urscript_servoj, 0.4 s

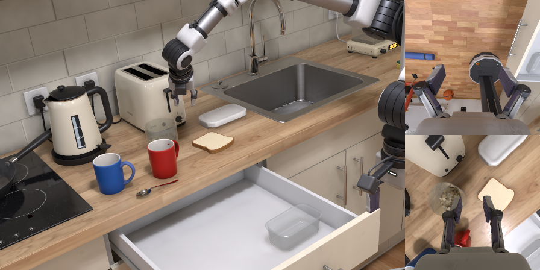R joints 124 29 69 -52 -69 -45, 559 -601 167, -29 -45 -85, -76 64 -8, 40. L joints 126 0 67 0 -59 0, 680 247 206, 0 0 -100, 0 -100 0, 96. Torso joints 763. Camera 1349 689 767, -49 -76 -43, -81 58 -10
servoj([2.1578, 0.5126, 1.2009, -0.9157, -1.1976, -0.7872]) # right
rq_move(147) # right
servoj([2.2053, 0.0002, 1.1767, -0.0017, -1.0238, 0.0005]) # left
rq_move(0) # left
set_torso([0.763])

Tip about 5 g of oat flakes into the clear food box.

servoj([2.0516, 0.4724, 1.1116, -1.0234, -1.1820, -0.9533]) # right
servoj([2.2063, 0.0003, 1.1782, -0.0011, -1.0240, 0.0002]) # left
